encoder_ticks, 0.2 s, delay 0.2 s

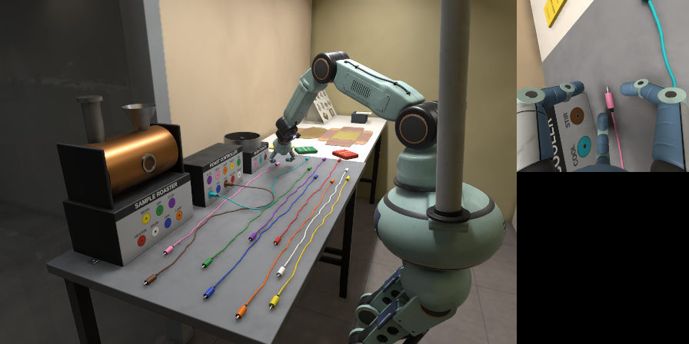R joints 29 56 80 93 -17 111, 578 -440 43, 34 -58 -74, -40 62 -67, 58, tips 0 -38 141, 31 18 138, -32 18 138. Torso joints 287. Base. Camera 4 1033 534, 40 -85 -34, -91 -42 -1
2382,2683,2954,3108,1852,3307,58,0,-38,141,31,18,138,-32,18,138,287,0,0,2048

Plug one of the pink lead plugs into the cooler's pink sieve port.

2340,2661,2929,3407,1765,3137,29,0,-27,132,18,10,132,-18,10,133,287,0,0,2048
